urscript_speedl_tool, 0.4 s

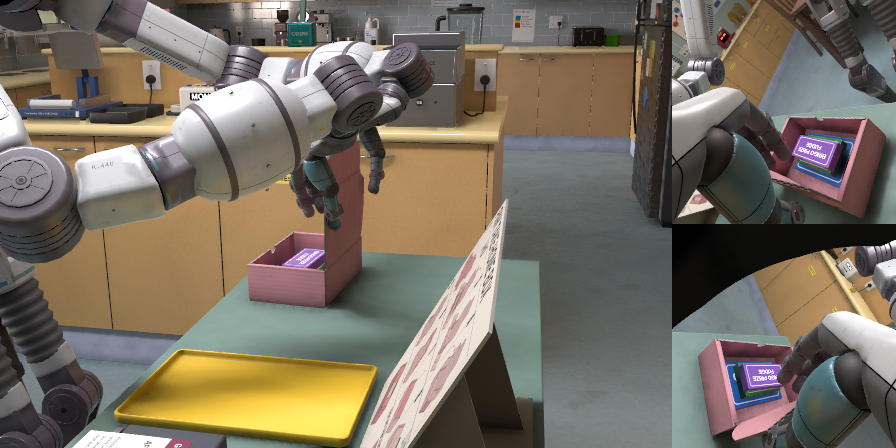R -28 319 1263, 15 97 21, -48 -11 87, 50, tips 22 22 153, 30 93 155, 6 93 154. L 35 317 1465, 2 95 -30, 84 15 52, 50, tips 21 -23 153, 30 -93 155, 6 -93 154. Base. Camera 1269, 0 26 97, 100 2 0

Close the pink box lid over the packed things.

speedl(in_tool([0.008, 0.008, -0.007, 0.00, -0.20, 0.52]), a=5) # right
rq_move(146) # right
set_thumb([0.000, 0.000, 0.000]) # right
set_index([0.000, 0.000, 0.000]) # right
set_middle([0.000, 0.000, 0.000]) # right
speedl(in_tool([0.007, -0.009, -0.005, 0.00, -0.18, -0.49]), a=5) # left
rq_move(148) # left
set_thumb([0.000, 0.000, 0.000]) # left
set_index([0.000, 0.000, 0.000]) # left
set_middle([0.000, 0.000, 0.000]) # left
set_base([0.000, 0.000, 0.000])
